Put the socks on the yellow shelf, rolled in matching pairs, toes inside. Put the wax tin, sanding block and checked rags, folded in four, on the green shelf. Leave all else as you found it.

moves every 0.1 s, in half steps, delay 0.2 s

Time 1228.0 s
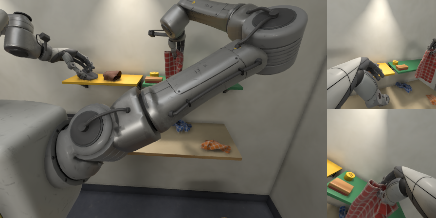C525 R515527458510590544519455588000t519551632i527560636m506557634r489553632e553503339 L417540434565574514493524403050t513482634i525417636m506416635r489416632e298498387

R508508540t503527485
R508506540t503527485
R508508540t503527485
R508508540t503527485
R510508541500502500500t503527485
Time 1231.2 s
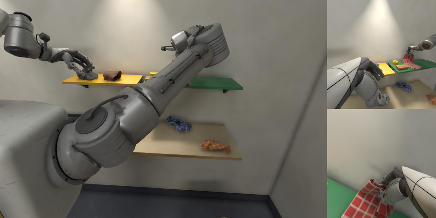C525 R527545512510590541522457588000t519551632i527560636m506557634r489553632e533509383 L417540435565574514493524403050t513482634i525417636m506416635r489416632e298498387

R504500519t503527485
R502502511t503527485
R498502498t503527485
R496502481t503527485
R494504468t503527485
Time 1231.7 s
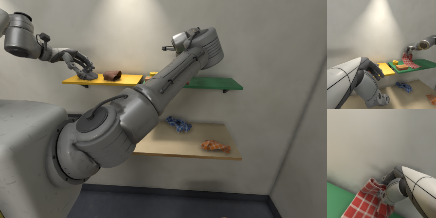C525 R528546516510591541522458588000t519551632i527560636m506557634r489553632e531511386 L417540435565574514493524403050t513482634i525417636m506416635r489416632e298498387

R494506462502498500500t503527485
R494508462500498500500t503527485
R493510466500498500500t503527485
R494510470500498500500t503527485e510492484
R494512470t503527485
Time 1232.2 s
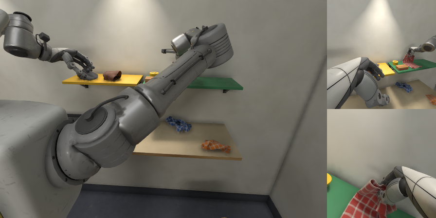C525 R527548508510590542521456588000t519551632i527560636m506557634r489553632e536509379 L417540434565574514493524403050t513482634i525417636m506416635r489416632e298498387

R493510468500498500500t503527485
R493510466500496498500t503527485
R494510468502496498500t503527485
R494512470t503527485
R496510472502498500500t503527485
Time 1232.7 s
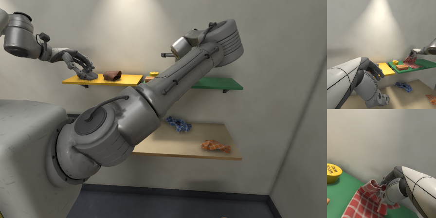C525 R526552500509589544518455588000t519551632i527560636m506557634r489553632e540507372 L417540434565574514493524403050t513482634i525417636m506416635r489416632e298498387

R494508478t503527485
R495506483t503527485
R496504489t503527485
R497500493t503527485
Rt503527485
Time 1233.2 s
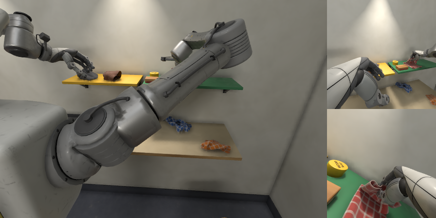C525 R525554496509589545518454587000t519551632i527560636m506557634r489553632e543507368 L417540435565574514493524403050t513482634i525417636m506416635r489416632e298498387

Rt503527485
Rt503527485
R497498495t503527485
R496498491496498501500t503527485
R497498487491498502500t503527485
R497498485489498502500t503527485
R497500485487498501500t503527485
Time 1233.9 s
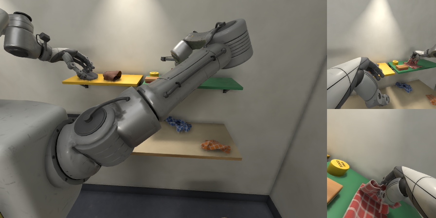C525 R525555494508590543517457588000t519551632i527560636m506557634r489553632e543507368 L417540435565574514493524403050t513482634i525417636m506416635r489416632e298498387

R497500487487498501500t503527485
R496504489489498502500t503527485
R496506491489500504500t503527485
R498512491489500504500t503527485
R497516493489500502500t503527485
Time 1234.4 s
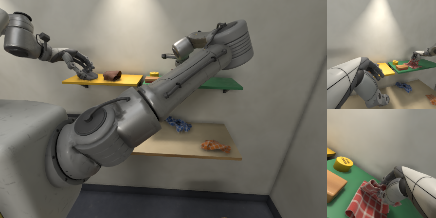C525 R525556491506595532517468593000t519551632i527560636m506557634r489553632e544508368 L417540435565574514493524403050t513482634i525417636m506416635r489416632e298498387

R497518495492500500500t503526485
R497514495494500501500t503526485
R497508495496500501500t503526485
Rt503526486
Rt503526486
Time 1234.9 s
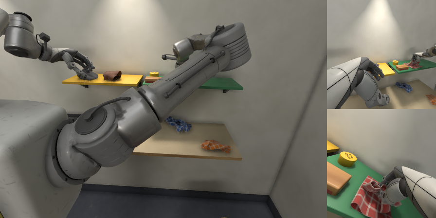C525 R524561490504597525517475595000t519551632i527560636m506557634r489553632e543509370 L417540435565574514493524403050t513482634i525417636m506416635r489416632e298498387

Rt503526486
Rt503526485
Rt502521489i495482492m500494497r500503500
Rt498499498i497499497m501507500r500512501
R497496493498500500500t495476502i500516500m501520501r500523501e493494505
R498496491t495470503i499516499r500527501
R496494491t495469503i499519500m500517501r500517499
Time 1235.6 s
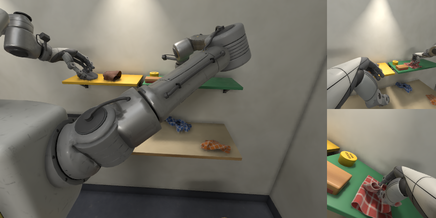C525 R524561490504597524517476595000t518547631i525564635m506564634r489564632e543508370 L417540435565574514493524403050t513482634i525417636m506416635r489416632e298498387

R498494489t498486501i499510500m500509500r500508499
R498494489498500500500i499504500
R498494489m500502500
R498494491t500501500
R496494491
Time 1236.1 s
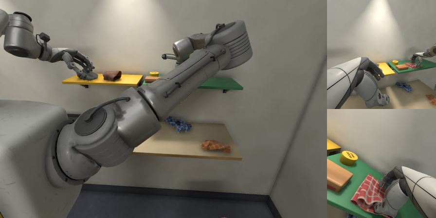C525 R524560488504597523517477596046t513520634i525581635m506581635r489582632e543508368 L417540435565574514493524403050t513482634i525417636m506416635r489416632e298498387

R496494489498500502500
R498494489
R498494491
R498496491
R498496491498500500500
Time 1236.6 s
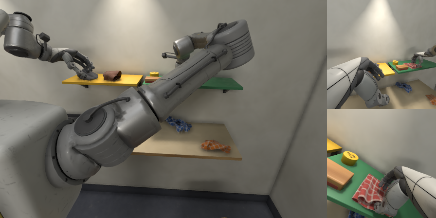C525 R524559486503598522517478596045t514520634i525581635m506582635r489582632e544507367 L417540435565574514493524403050t513482634i525417636m506416635r489416632e298498387

R497496493
hold
hold
R497498495
R496494489
R497488483
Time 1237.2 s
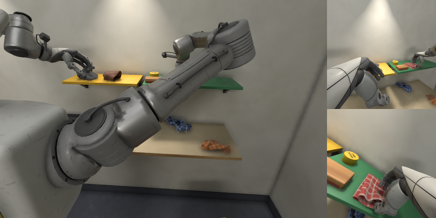C525 R524559485504598521517479596045t514520634i525581635m506582635r489582632e544507367 L417540435565574514493524403050t513482634i525417636m506416635r489416632e298498387

R497484477
R496484472
R496480471
R498478471502500500500
R500476471
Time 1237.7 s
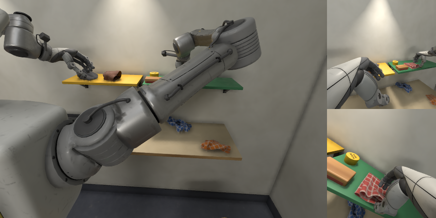C525 R524556479504598521517479596045t514520634i525581635m506582635r489582632e546506362 L417540434565574514493524403050t513482634i525417636m506416635r489416632e298498387

R498474469502500498500
R500474469502500498500
R500476473502500498500
R501480478
R497484483502500500500
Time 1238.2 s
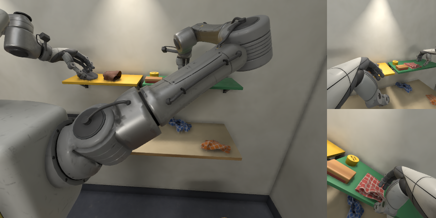C525 R524550472504597524517476595045t514520634i525581635m506582635r489582632e549506354 L417540434565574514493524403050t513482634i525417636m506416635r489416632e298498387

hold
R499496496
hold
hold
R495506503
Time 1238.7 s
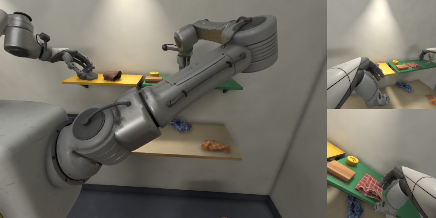C525 R525548470504597525517475595045t514520634i525581635m506582635r489582632e550506352 L417540435565574514493524403050t513482634i525417636m506416635r489416632e298498387

R496514507
R498520512
R499524514
R498524512e492498519
R498522508
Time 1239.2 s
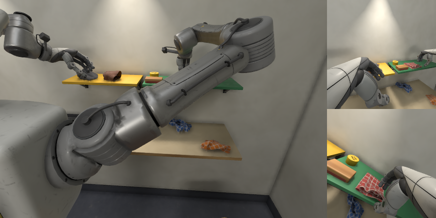C525 R524552473504597524517475595045t514520634i525581635m506582635r489582632e550506355 L417540435565574514493524403050t513482634i525417636m506416635r489416632e298498387

R498520502
R498522498
R498522498
R498522498
R496520497
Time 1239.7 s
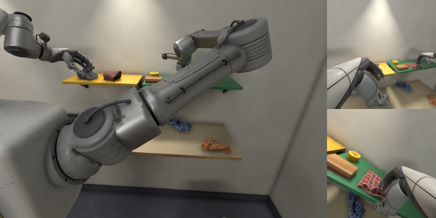C525 R525559475504597525517475595045t514520634i525581635m506582635r489582632e549507357 L417540434565574514493524403050t513482634i525417636m506416635r489416632e298498387

R496518497
R498514498
R498510498
hold
hold
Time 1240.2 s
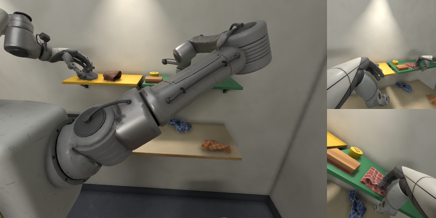C525 R525564475504597525517475595045t514520634i525581635m506582635r489582632e550508357 L417540435565574514493524403050t513482634i525417636m506416635r489416632e298498387

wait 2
R496490497
R496480499
R494472499
R493468496
R493472496
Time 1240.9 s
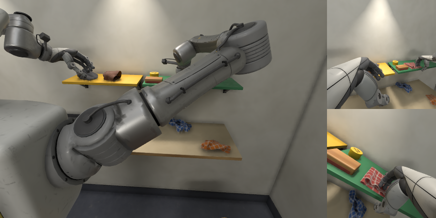C525 R524562475504597525517475595045t514520634i525581635m506582635r489582632e549508357 L417540435565574514493524403050t513482634i525417636m506416635r489416632e298498387

R488480498
R480486500
R471488502
R462490504e481484521
R458492503e479482522
